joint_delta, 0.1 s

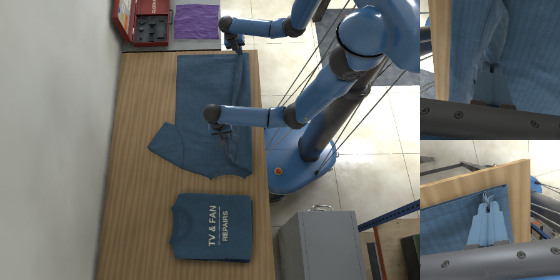R joints 19 0 80 -6 -99 -109, 332 -327 46, -34 0 -94, -94 0 34, 4. L joints -6 6 85 1 -107 -84, 415 178 108, -27 0 -96, 96 0 -27, 3. Torso joints 845. Base. Camera 449 789 1499, 3 -39 -92, -100 1 -3

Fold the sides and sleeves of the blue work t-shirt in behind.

R492527454495494509499 L503537418501530496499 B500500500
